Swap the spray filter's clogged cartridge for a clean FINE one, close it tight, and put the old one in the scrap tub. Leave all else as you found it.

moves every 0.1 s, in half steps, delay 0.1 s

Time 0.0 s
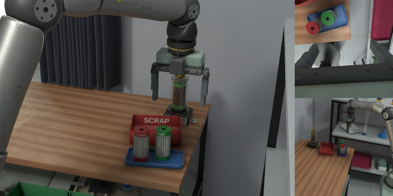C523 R521611499500600500596500473110e450541444

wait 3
Re500494500
hold
R500502500e502486501
Re503482502
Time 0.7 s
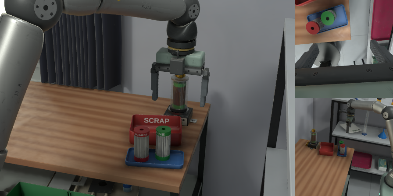C523 R521611499500600500596500473110e450540444

Re503480502
Re502480504
Re502478504
Re505476504
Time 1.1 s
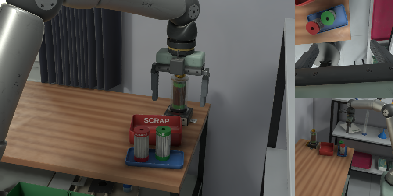C523 R521611499500600500596500473110e451536444

Re505474504
Re505472506
Re505470506
R500502500e506468505
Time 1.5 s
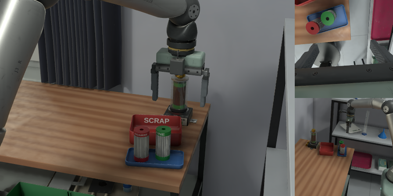C523 R521611499500600500596500473110e452530445

Re508468506
Re507468508
Re508468509
Re508468509
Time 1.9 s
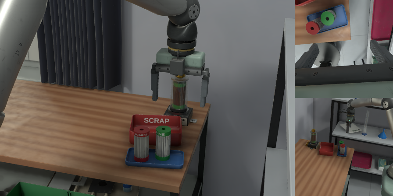C523 R521611499500600500596500473110e453523447

Re508468509
Re508468509
Re511468509
Re511468509
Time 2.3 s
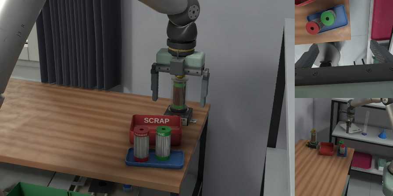C523 R521611499500600500596500473110e455516449

Re510470510
Re510470510
Re511470511
Re511470511
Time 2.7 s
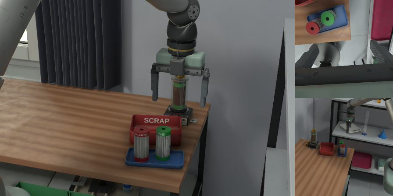C523 R521611499500600500596500473110e458509451

Re511472511
Re513474510
Re513474510
Re513474513
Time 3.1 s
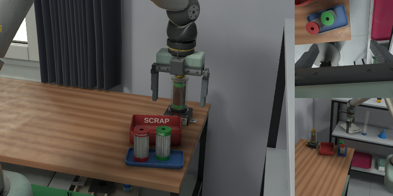C523 R521611499500600500596500473110e461503453

Re513474513
Re513474513
R500498500e514474511
Re514476511
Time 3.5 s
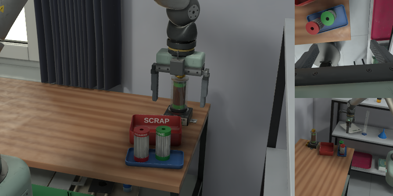C523 R521611499500600500596500473110e463497456

Re513478513
Re513478513
Re514480511
Re511484509
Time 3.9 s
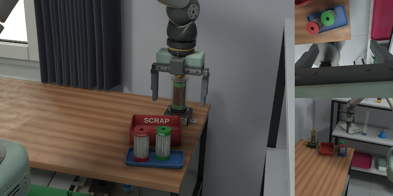C523 R521611499500600500596500473110e467492459

Re510488507
Re506488505
Re506490505
Re505492504
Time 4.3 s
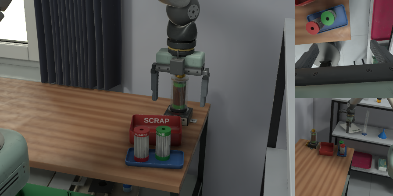C523 R521611499500600500596500473110e469489460

R500498500
Re503494502
hold
hold
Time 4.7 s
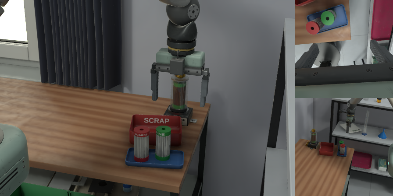C523 R521611499500600500596500473110e470488461

hold
hold
R501496518500514500460
R501494541500532500460
R500494566500554500460
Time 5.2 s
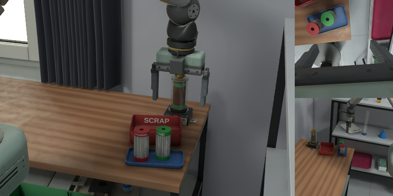C523 R521611499500600500596500471110e469488462

R502492587500574500485
R503490598500586500500
R502490602500590500500
R502490602500592500500
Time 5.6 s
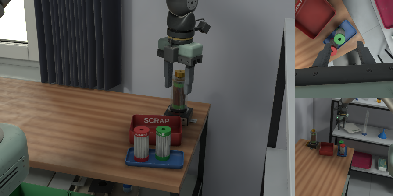C523 R521609518500600500567500426055e465495474

R501492604501592498500
R500492598501592498500
R501490591500590500500
R501492574500590500500
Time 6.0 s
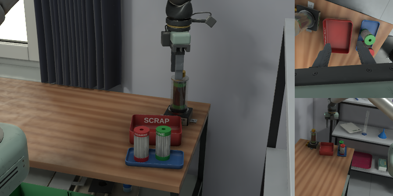C523 R522607538500600500512500401055e460509487

R501496554501584498500
R502496534501564498500
R503498520502540501500
R501498508502520501500
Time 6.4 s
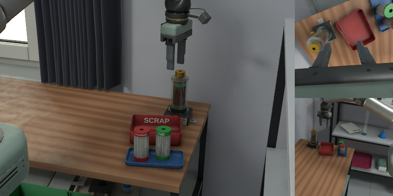C523 R522606553500600499446500416055e459520493

hold
hold
hold
B501500500
